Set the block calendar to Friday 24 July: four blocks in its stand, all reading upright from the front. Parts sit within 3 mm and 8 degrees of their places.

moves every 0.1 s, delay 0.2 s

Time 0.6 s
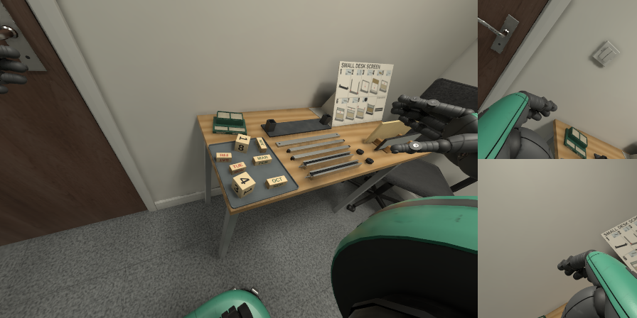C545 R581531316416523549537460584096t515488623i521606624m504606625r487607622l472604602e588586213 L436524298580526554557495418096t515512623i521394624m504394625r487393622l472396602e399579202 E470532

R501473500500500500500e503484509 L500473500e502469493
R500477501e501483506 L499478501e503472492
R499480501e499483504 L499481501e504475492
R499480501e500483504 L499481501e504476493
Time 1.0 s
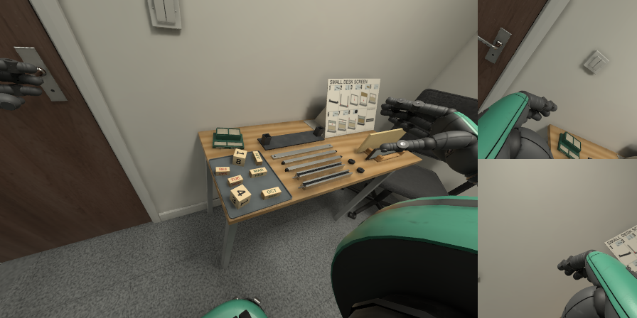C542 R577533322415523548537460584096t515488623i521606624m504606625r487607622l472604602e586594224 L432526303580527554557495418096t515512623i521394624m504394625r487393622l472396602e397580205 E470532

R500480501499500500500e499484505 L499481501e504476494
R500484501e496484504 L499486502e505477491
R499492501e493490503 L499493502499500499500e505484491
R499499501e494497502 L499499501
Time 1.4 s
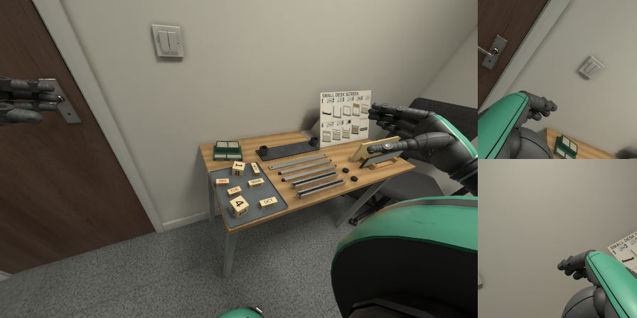C540 R574536327415523547536460584096t515488623i521606624m504606625r487607622l472604602e583597230 L430529307580527554558495418096t515512623i521394624m504394625r487393622l472396602e396580206 E470532

Re499501502
hold
L500498500
hold
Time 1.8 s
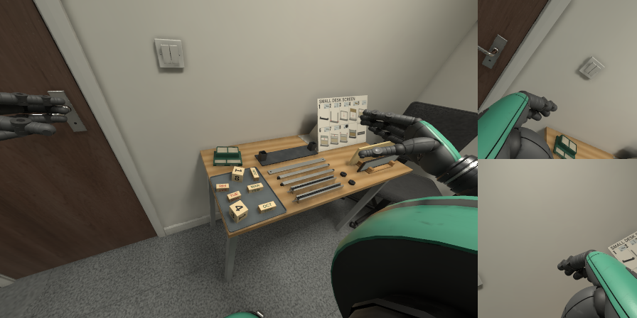C540 R574538328415523547536460584096t515488623i521606624m504606625r487607622l472604602e581599231 L429531309580526554558494418096t515512623i521394624m504394625r487393622l472396602e397581205 E470532

B500498500
B500494498
B500487496
R502500501499500500500 B500480495
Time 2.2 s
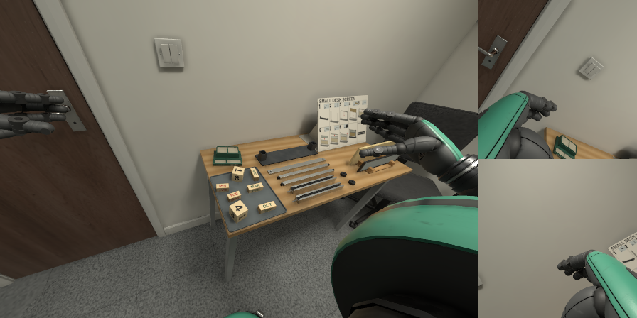C539 R574538328415523547536460584096t515488623i521606624m504606625r487607622l472604602e582599232 L429531309580526554558494418096t515512623i521394624m504394625r487393622l472396602e397581205 E470532

B501473494
B501467492
B501461490
B500455488
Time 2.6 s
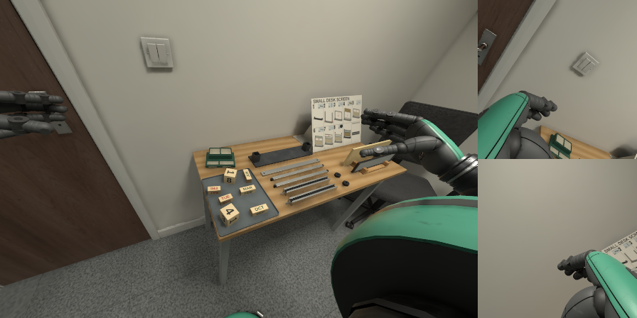C539 R574538328415524547536461585096t515488623i521606624m504606625r487607622l472604602e582598232 L429531308580526554558494418096t515512623i521394624m504394625r487393622l472396602e397581205 E470532

B500451487
B501447486
B501443486
B501440485
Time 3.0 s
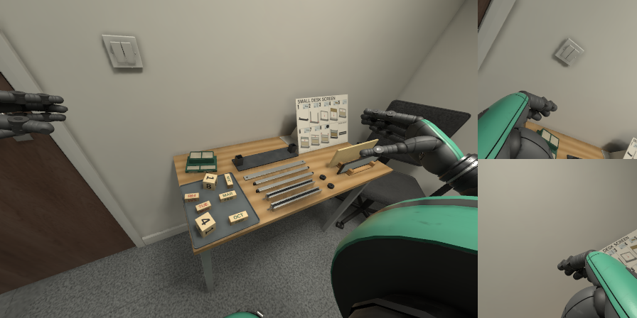C539 R574538328415524547536461585096t515488623i521606624m504606625r487607622l472604602e579598230 L429531309580526554558494418096t515512623i521394624m504394625r487393622l472396602e394581203 E470532

B500438484
B501436483
B501435483
B501435484
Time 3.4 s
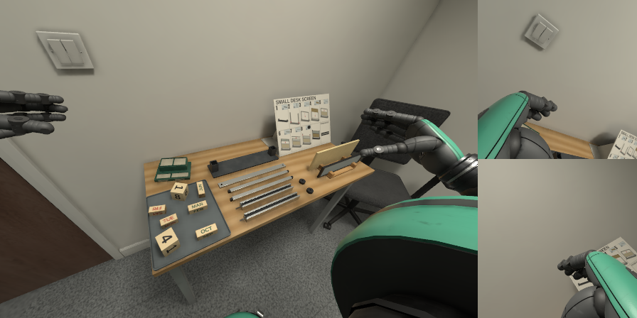C539 R574538328415524547536461585096t515488623i521606624m504606625r487607622l472604602e582598231 L429531308580526554558494418096t515512623i521394624m504394625r487393622l472396602e397581205 E470532

B500436484
B500437484
B500439484
B501442485
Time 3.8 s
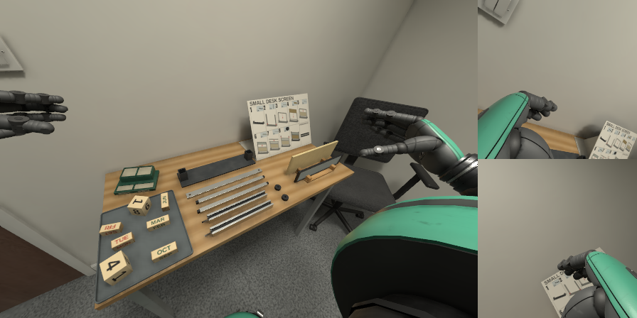C540 R574538328415524547536461585096t515488623i521606624m504606625r487607622l472604602e582598231 L429531308580526554558494418096t515512623i521394624m504394625r487393622l472396602e396581205 E470532

B501446486
B501450487
B501455489
B501460490
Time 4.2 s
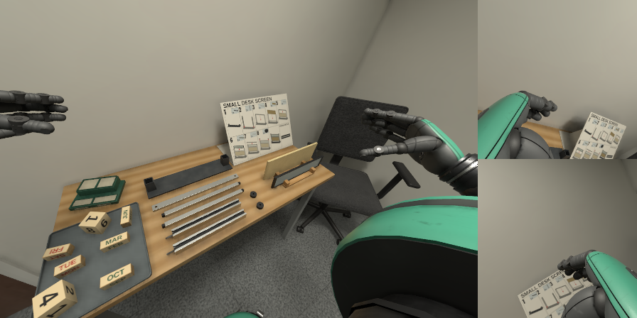C540 R574538328415524547536461585096t515488623i521606624m504606625r487607622l472604602e582598231 L429531308580526554558494418096t515512623i521394624m504394625r487393622l472396602e396581205 E470532

B500466491
B500472492
B500478495
B501485497
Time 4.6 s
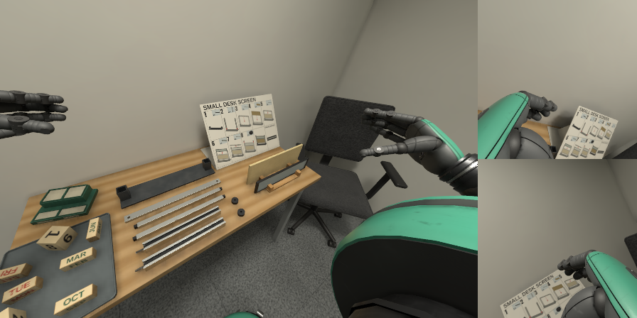C540 R574538328415524547536461585096t515488623i521606624m504606625r487607622l472604602e581598231 L429531308580527554558494418096t515512623i521394624m504394625r487393622l472396602e396581205 E470532

B501492498
hold
hold
hold
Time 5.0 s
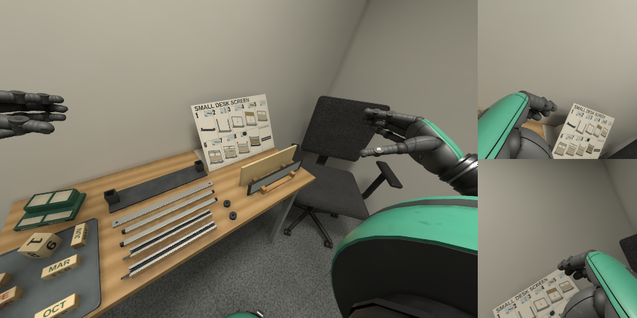C540 R574538328415524547536461585096t515488623i521606624m504606625r487607622l472604602e581598231 L429531308580526554558494418096t515512623i521394624m504394625r487393622l472396602e396581205 E470532

hold
hold
hold
L500500500
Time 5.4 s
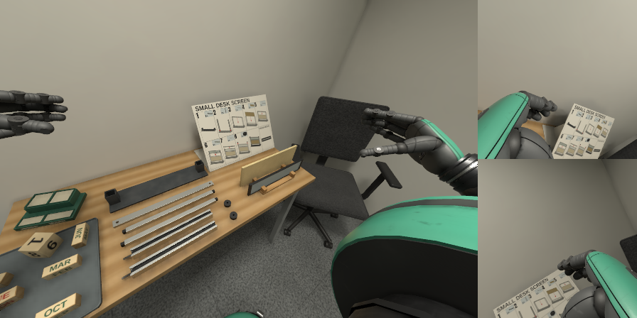C539 R574538328415524547536461585096t515488623i521606624m504606625r487607622l472604602e582598231 L429531308580526554558494418096t515512623i521394624m504394625r487393622l472396602e396581205 E470532

hold
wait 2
E502500
E516500
E543500
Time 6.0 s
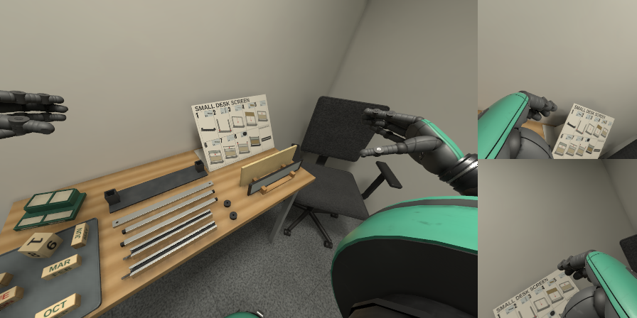C539 R574538328415524547536461585096t515488623i521606624m504606625r487607622l472604602e582598231 L429531309580526554557494418096t515512623i521394624m504394625r487393622l472396602e396581205 E470532

E577500
E610500
E635500
E649500
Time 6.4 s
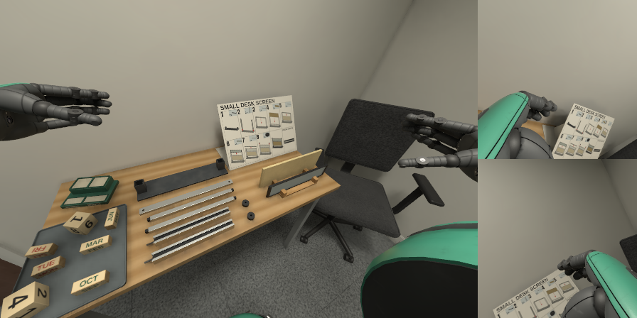C541 R601537300434524571561461569096t515488623i521606624m504606625r487607622l472604602e579598206 L458531327593526527529494405096t515512623i521394624m504394625r487393622l472396602e395581239 E489532

E651500
E639500
E614500
E580500
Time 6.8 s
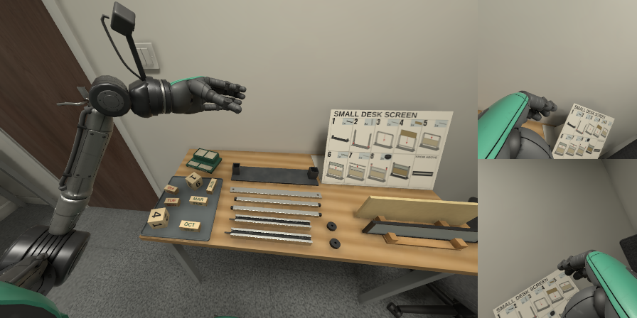C540 R625538229486524596589461522096t515488623i521606624m504606625r487607622l472604602e553598165 L522531333591526469470494405096t515512623i521394624m504394625r487393622l472396602e420581297 E524532

hold
hold
hold
hold
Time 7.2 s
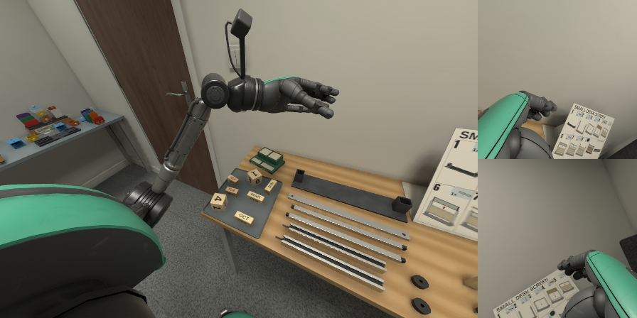C539 R622538204506524597592461504096t515488623i521606624m504606625r487607622l472604602e539598155 L543531326583526451451494413096t515512623i521394624m504394625r487393622l472396602e436581311 E535532

hold
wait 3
Li498500500m500512501r500507501l500501500
Li496500500m500543488r500533498l502518507
Li495500500m501558464r502561474l505549500
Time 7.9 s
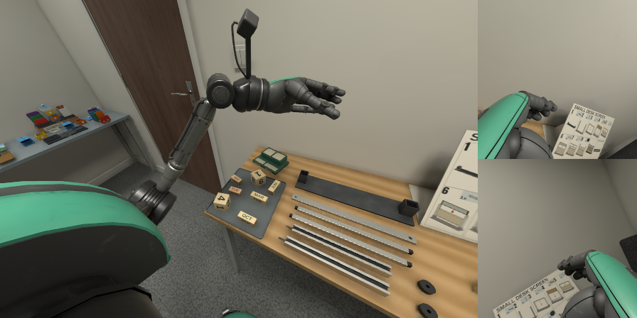C539 R622538203507524597592461503096t515488623i521606624m504606625r487607622l472604602e538598155 L544531326583526451450494413096t515512623i521394624m504396626r487395622l472396602e436581312 E536532

Lm502544455r502555453l507563474
Li498500500m502520465r504531452l505544455
Lm501505485r502506471l503515461
Lm500502493r500501488l500500480
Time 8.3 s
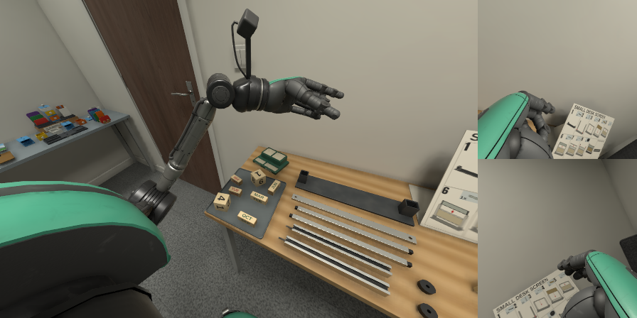C539 R622538203507524597592461503096t515488623i521606624m504606625r487607622l472604602e538598155 L544531326583526451450494413072t515512623i516396624m506455582r490459579l478461581e436581312 E536532

Lm500501495r500500494l501500494
L498503502501502502500t500495501i500505501l501500496
L493509506504506506500t500490501i500510501
L487517510508512511500t500488501i500511501
